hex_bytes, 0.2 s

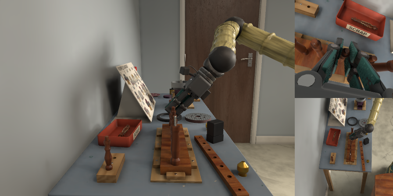R 85 198 725, -68 73 5, 8 0 100, 15. Camera 321, -1 21 98, 100 3 0

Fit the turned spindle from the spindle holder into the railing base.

8008008007F28067F2B4C
